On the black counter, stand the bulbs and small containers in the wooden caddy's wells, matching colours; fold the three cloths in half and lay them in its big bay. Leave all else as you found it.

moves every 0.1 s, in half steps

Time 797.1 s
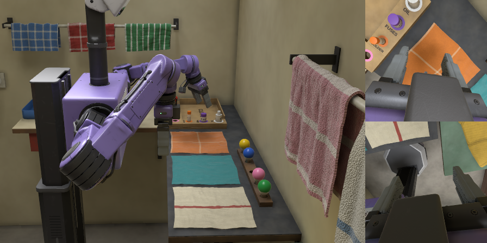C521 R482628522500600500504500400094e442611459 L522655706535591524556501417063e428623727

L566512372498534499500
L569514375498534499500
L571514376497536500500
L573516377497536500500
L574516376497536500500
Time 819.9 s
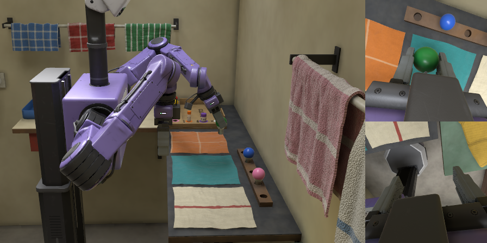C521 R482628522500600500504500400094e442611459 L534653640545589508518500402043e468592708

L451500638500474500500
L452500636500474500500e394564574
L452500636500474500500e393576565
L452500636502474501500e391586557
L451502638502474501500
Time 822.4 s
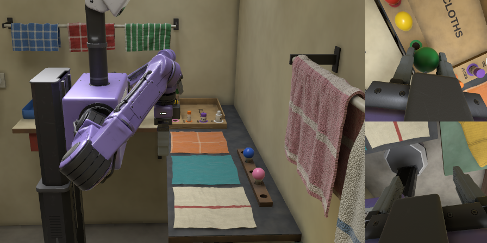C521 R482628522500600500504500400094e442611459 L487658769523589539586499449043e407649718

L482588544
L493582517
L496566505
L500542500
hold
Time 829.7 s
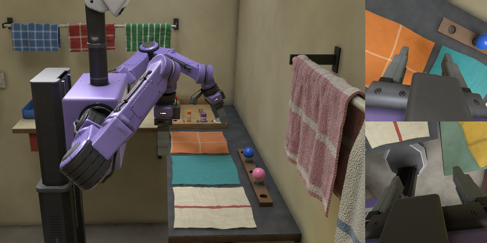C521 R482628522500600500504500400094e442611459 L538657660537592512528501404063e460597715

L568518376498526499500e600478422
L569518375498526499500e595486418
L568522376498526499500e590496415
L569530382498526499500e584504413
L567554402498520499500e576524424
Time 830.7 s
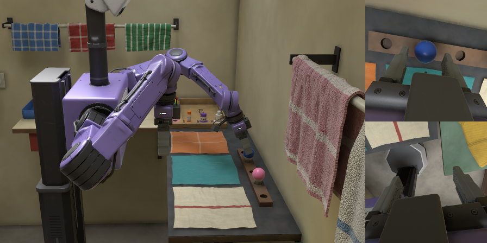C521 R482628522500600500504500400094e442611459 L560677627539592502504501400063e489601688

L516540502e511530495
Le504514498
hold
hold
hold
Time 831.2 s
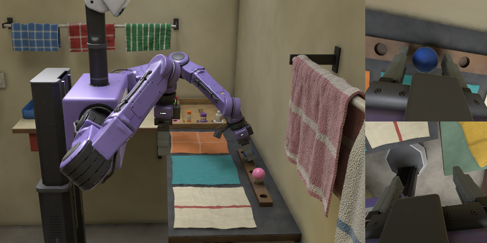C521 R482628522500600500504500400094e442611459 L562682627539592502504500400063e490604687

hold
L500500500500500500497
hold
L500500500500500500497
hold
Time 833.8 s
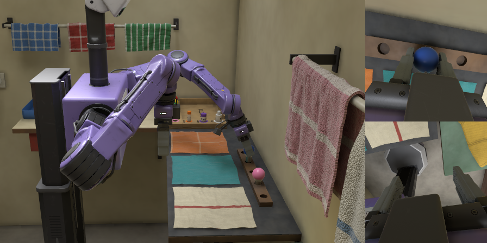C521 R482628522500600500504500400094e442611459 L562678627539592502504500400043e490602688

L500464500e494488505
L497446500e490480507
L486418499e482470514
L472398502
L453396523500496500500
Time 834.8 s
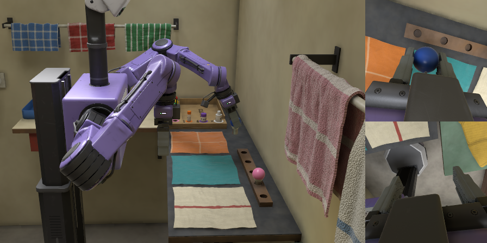C521 R482628522500600500504500400094e442611459 L548654644539592505515500401043e474592703

L437496627502476501500e408526581
L435496629502476501500e404536576
L435496629502476501500e401544571
L435496629500474503500
L435496629499474502500
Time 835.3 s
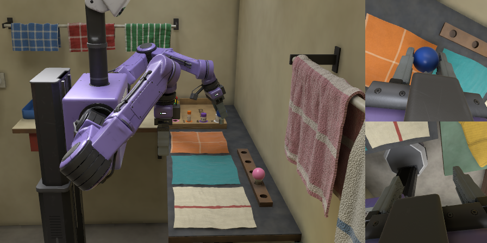C521 R482628522500600500504500400094e442611459 L536653669538592512530500405043e455599718

L434498628499474502500
L434500628500476500500
L432500626502476501500
L432502626502476501500
L431502625500474503500
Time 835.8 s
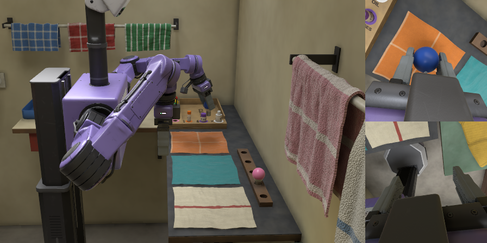C521 R482628522500600500504500400094e442611459 L524653694536592517545499411043e435615726

L431504625500474503500
L429504624502474501500
L426506624502474501500
L426508624502474501500
L425510623502474501500
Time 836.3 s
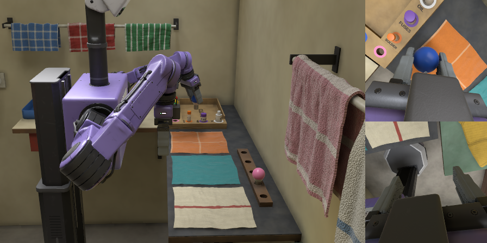C521 R482628522500600500504500400094e442611459 L511653718532592522559499419043e419633725

L423510622502474501500
L420510622502474501500
L420510622500474503500
L420512622500474503500
L421516621500474503500
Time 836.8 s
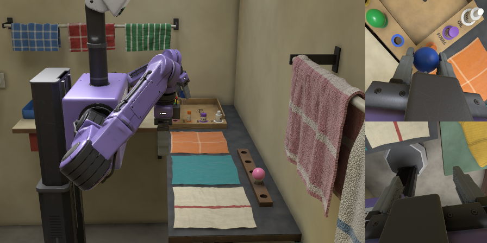C521 R482628522500600500504500400094e442611459 L496655741528592527572499430043e408644720

L428536611502476501500
L437558595502480501500e475552467
L457578565502486501500e479556465
L476588537e484556464
L489582515
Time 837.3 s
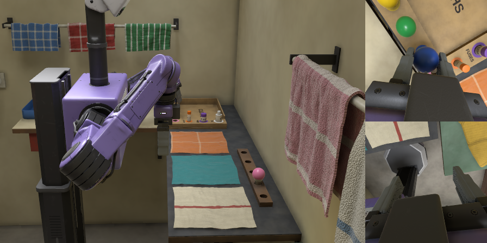C521 R482628522500600500504500400094e442611459 L486667756524592530579500438043e403653714

L496566505
L499542502
hold
hold
hold
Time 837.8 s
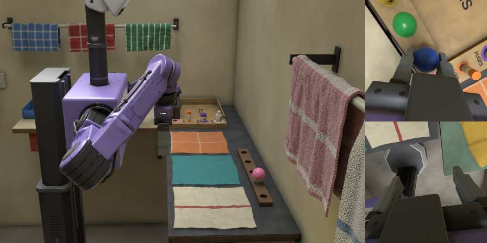C521 R482628522500600500504500400094e442611459 L486674757524592531579500439043e402657711

hold
L498500499
L498502499
L498504499
L498508499
L498508499
L500510500
L500508500
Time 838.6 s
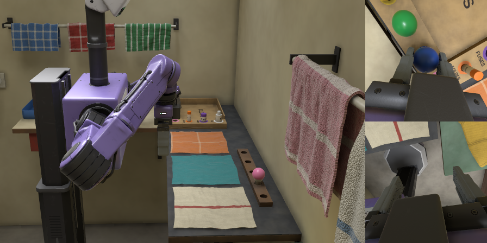C521 R482628522500600500504500400094e442611459 L486675756524592531579500439043e401658710

L500508500
L500508500
L500508500
L500510500
L500508500
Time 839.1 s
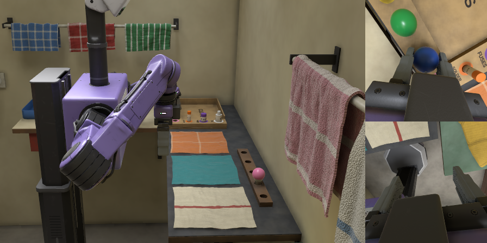C521 R482628522500600500504500400094e442611459 L486677756524592531579500439043e401658710

L500508500
L500508500
L500510500e502510494
L500510500
L500508500
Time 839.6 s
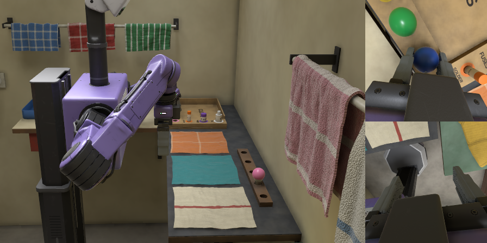C521 R482628522500600500504500400094e442611459 L486679756524592531579500439043e401659709

L500508500
L500508500
L500508500
L500508500
L500508500
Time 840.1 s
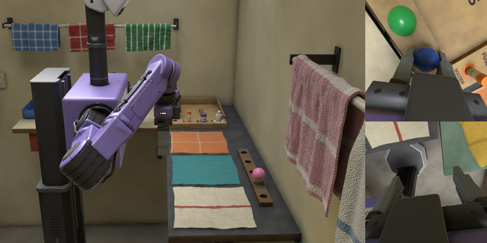C521 R482628522500600500504500400094e442611459 L486680756524592531579500439043e401660709

L500508500e492494501
L500506500e492492501
hold
hold
hold
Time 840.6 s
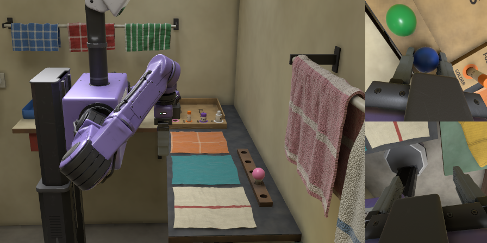C521 R482628522500600500504500400094e442611459 L486681756524592531579500439043e400659709

hold
hold
L500502500500500500520
hold
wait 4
L498478496
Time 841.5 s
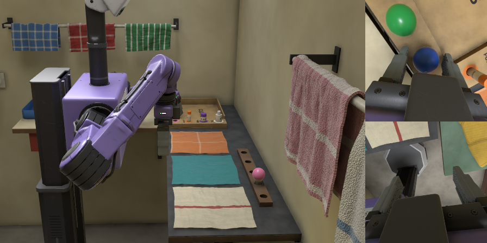C521 R482628522500600500504500400094e442611459 L486682756524592531579500439063e400659709

L496454495
L494418491e503470522
L493392485e508460530
L501382468500504500500e510452534
L512390449500508500500e511446535
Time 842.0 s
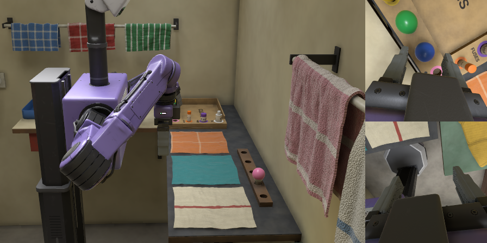C521 R482628522500600500504500400094e442611459 L485669755524592531579500439063e401653713

L531420421500514500500e513452529
L546450397500520500500e515458526
L556474380500524500500e521464523
L561486373500524500500e527464525
L562490372498524499500e533462526
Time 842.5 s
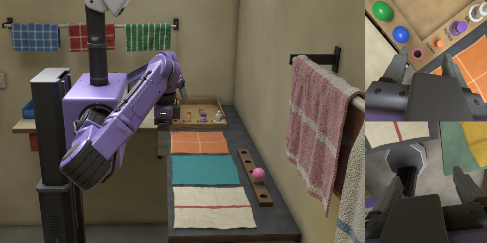C521 R482628522500600500504500400094e442611459 L493656736528592528571500429063e404645718

L562492372498526499500e542460528
L562492372498526499500
L563492370498526499500
L563492370500526500500
L563492370500526500500
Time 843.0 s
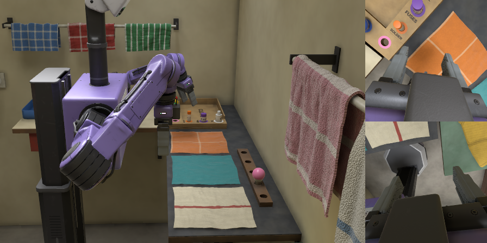C521 R482628522500600500504500400094e442611459 L505654711533592523558500419063e414635724

L560494371500526500500
L560496371498524499500
L559498369498524499500
L559500369498524499500
L559502369498526499500
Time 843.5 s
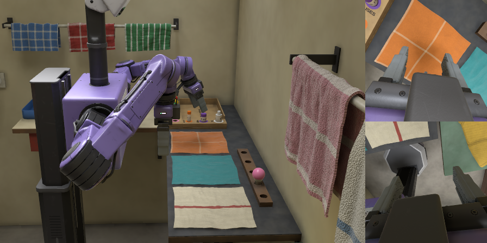C521 R482628522500600500504500400094e442611459 L516653686536592518544501410063e432618727

L560504368498526499500
L560506368498526499500
L557506368498524499500
L557508368498524499500
L555510367498524499500
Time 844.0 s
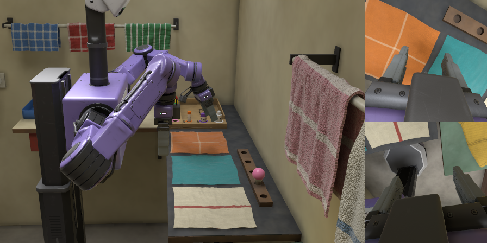C521 R482628522500600500504500400094e442611459 L527654660538592512529501404063e454600719

L555510367498524499500e607452425
L555512367497524498500e602464418
L555510367497524498500e597476415
L557512365497524498500e593484410
L557512365498524499500e587492408
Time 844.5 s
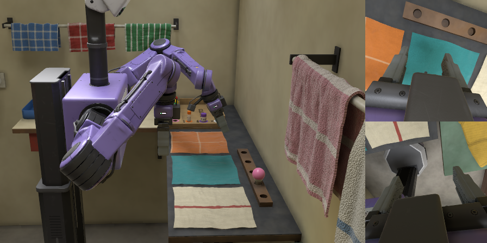C521 R482628522500600500504500400094e442611459 L537657635539592506514500401063e474592703

L557512365498524499500e582498401
L555512367500524497500e574504398
L555510367500524497500e568510396
L555510367500524497500e562518395
L555510367498524499500e556524393
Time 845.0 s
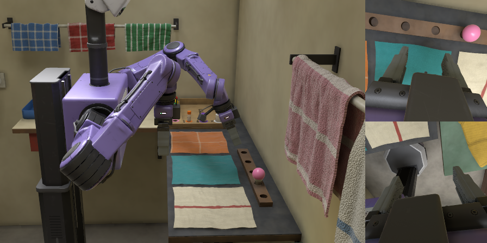C521 R482628522500600500504500400094e442611459 L547659609540592500499501400063e489593683

L555514367498524499500e550532391
L556522373498522499500e543538390
L558548394497518498500e538550401
L557574418497514498500e530562418
L551590451e524566441
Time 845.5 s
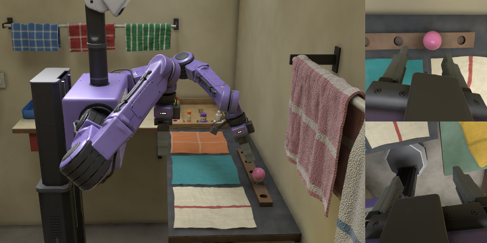C521 R482628522500600500504500400094e442611459 L558666586539592494485500401063e497601662

L545592473e516560457
L534580490500502497500e511550471
L527562497e508538479
L517538500e504526491
hold
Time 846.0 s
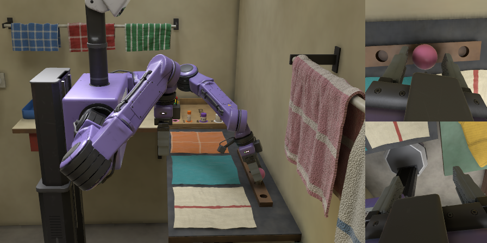C521 R482628522500600500504500400094e442611459 L564680582539592493483500401063e500610655

hold
hold
L502500501
hold
L500500500500500500497
L500500500
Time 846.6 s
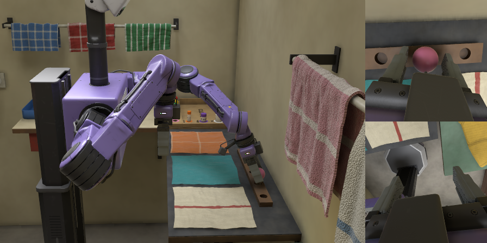C521 R482628522500600500504500400094e442611459 L565682582540591493483500401061e500611655

L500500500500500500497
hold
L500500500500500500497
hold
L500500500500500500497
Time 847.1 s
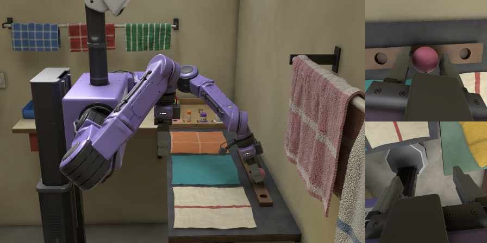C521 R482628522500600500504500400094e442611459 L565682582540591493483500401055e500611655

hold
L500498500500500500497
hold
L500498500500500500497
hold
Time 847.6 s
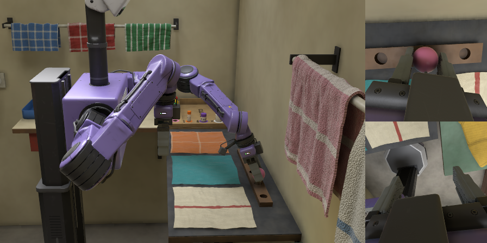C521 R482628522500600500504500400094e442611459 L565682582540591493483500401046e500611655

L500500500500500500497
hold
L499500502500500500497
hold
L499500502500500500497
hold
L500500500500500500497
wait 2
L500494500
L500488500
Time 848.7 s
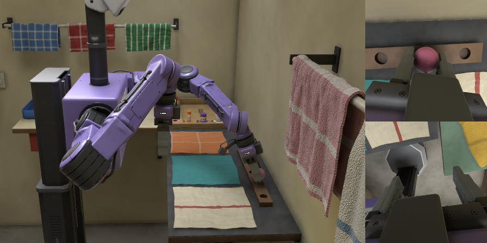C521 R482628522500600500504500400094e442611459 L564681582540591493483500401043e500611655

L500482500
L500478500
L500478500
L502474501
L500462500
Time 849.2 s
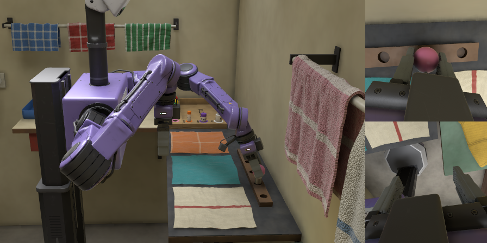C521 R482628522500600500504500400094e442611459 L565678582540591493483500401043e499609655

L497446500e495480511
L485418504
L470398510
L456394532500496500500
L445408559500490500500e472436572
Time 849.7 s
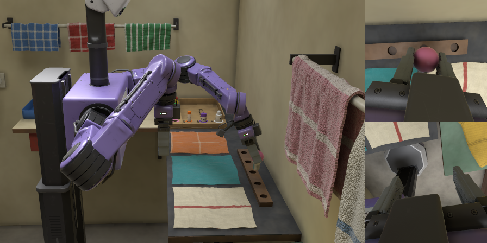C521 R482628522500600500504500400094e442611459 L561663583540591493483499401043e497600659

L441440591500484500500e467448592
L442466613502480501500e462462606
L444486627502478501500e454470610
L445494633502478501500e448478611
L443498635502478501500e441484611
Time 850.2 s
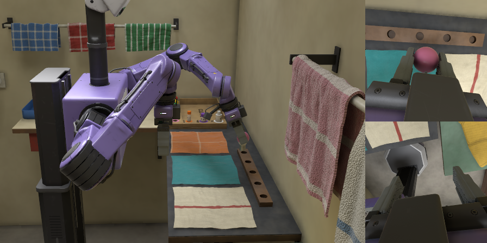C521 R482628522500600500504500400094e442611459 L551654604541591498495500400043e490592679

L443498635502476501500e435490609
L443498635500476503500e430494602
L443498635500476503500e423502602
L443498635500476503500e418510599
L443498635502476501500e412520597
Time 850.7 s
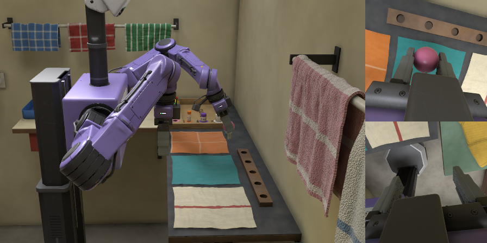C521 R482628522500600500504500400094e442611459 L540654630541591504510499401043e476591700

L443498632500476500500
L442498633502476501500
L442498633502476501500
L442498633502476501500
L442500633502476501500
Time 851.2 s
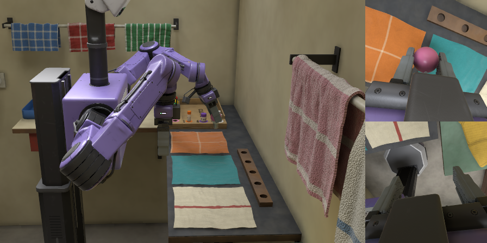C521 R482628522500600500504500400094e442611459 L530653656540591510526500403043e457598717

L440502632502476501500
L439502631500474503500
L439502631500474503500
L437504630502474501500
L435506629502474501500
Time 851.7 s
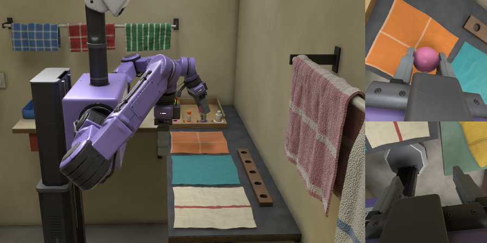C521 R482628522500600500504500400094e442611459 L518652681538591516541499409043e435615726

L433508629502474501500e392606498
L431508628502474501500e402598485
L430508630502472501500
L428508628502472501500
L428510628502472501500
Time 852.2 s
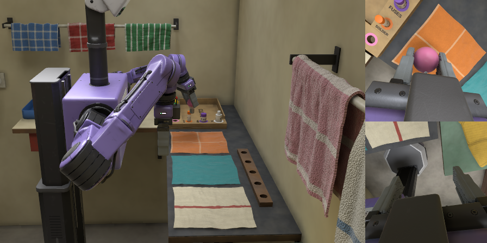C521 R482628522500600500504500400094e442611459 L506653706535591522556499417043e415635724

L427512627500472503500
L427512627500472503500
L426514624500472503500e446554463
L432532616502474501500
L440556602502476501500
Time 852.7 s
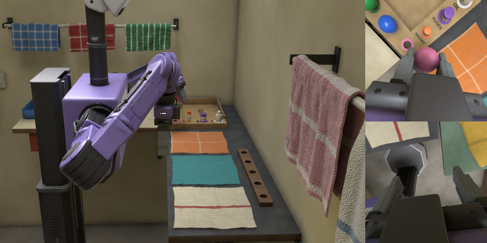C521 R482628522500600500504500400094e442611459 L492656730530591528569499428043e403647717

L458578571
L475590541e474560454
L490582517e482550460
L496568505e489540467
L500542500
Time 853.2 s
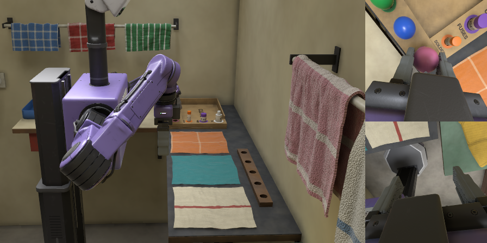C521 R482628522500600500504500400094e442611459 L487671739527591530574500433043e398657709

hold
hold
hold
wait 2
L500502500
L500506500
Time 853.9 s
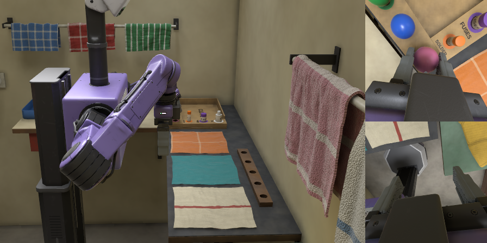C521 R482628522500600500504500400094e442611459 L487674739527591530574500433043e397659708

L500508500
L500508500
L500508500
L500508500e492492501
L500508500e488486503
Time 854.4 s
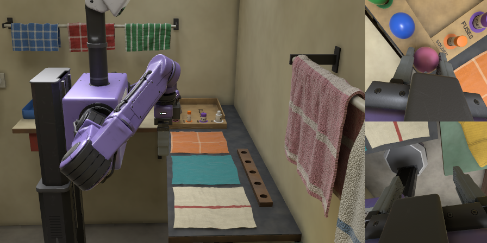C521 R482628522500600500504500400094e442611459 L487675739527591530574500433043e397659707

L500508500e486482505
L500508500e490488503
L500508500
L500508500
L500508500
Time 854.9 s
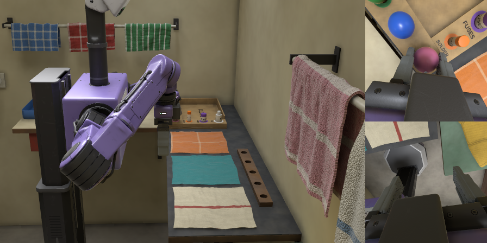C521 R482628522500600500504500400094e442611459 L487677739527591530574500433043e395657708

L498508499
L498508499
L500508500
L500508500e493490502
L500508500e491484506
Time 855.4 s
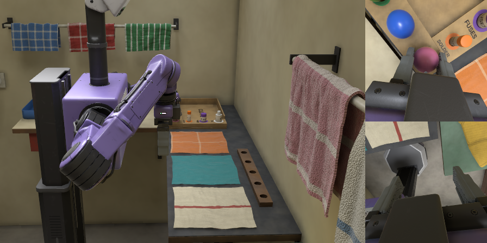C521 R482628522500600500504500400094e442611459 L487679739527591530574500433043e395657707

L500508500e488480506
L500508500e492486504
L500508500
L500508500
L500508500
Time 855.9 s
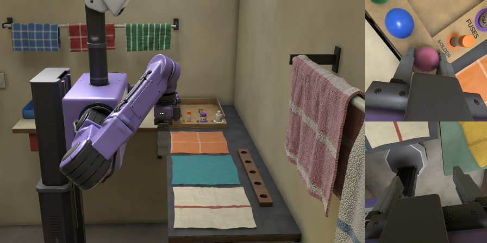C521 R482628522500600500504500400094e442611459 L487680739527591530574500433043e393654708

hold
hold
hold
hold
L500500500500500500515
hold
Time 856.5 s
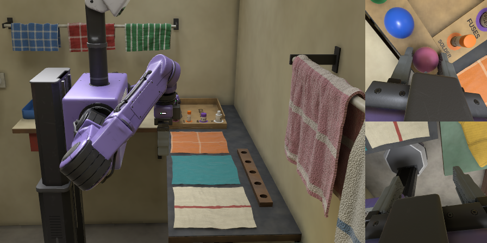C521 R482628522500600500504500400094e442611459 L487681739527591530574500433057e393655708

hold
hold
hold
hold
hold
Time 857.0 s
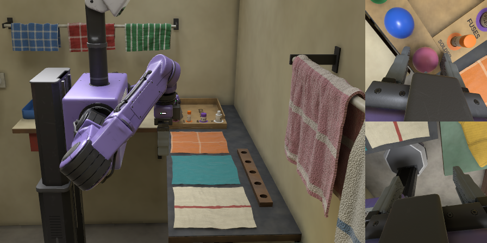C521 R482628522500600500504500400094e442611459 L487681739527591530574500433058e393655708

hold
hold
hold
hold
hold
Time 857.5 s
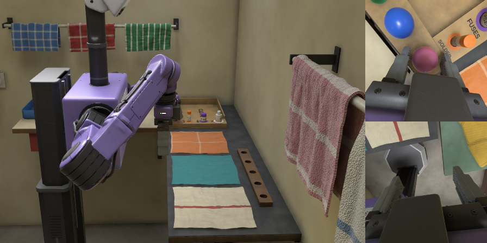C521 R482628522500600500504500400094e442611459 L487681739527591530574500433058e393655708

L498498499
R502504507 L498480496
R507510515500498500500 L495454494
R511518523500496500500 L493418492e507474520
R515524531500494500500 L492392487e512460531
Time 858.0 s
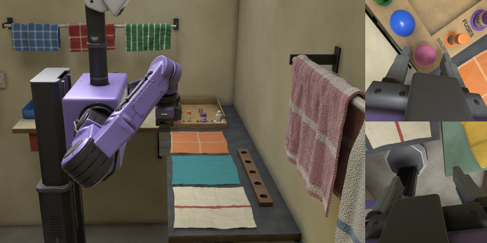C521 R483629525500600500505500400094e443610460 L486673738527591530574500433058e393653709

R517528537500494500500 L501382471499502502500e522446541
R518530540500494500500 L514388451498504503500e531432550
R519530541501494498500 L537420423495506506500e547426554
R519530541501494498500 L556454400491508508500
R519530541501494498500 L570480385490510510500
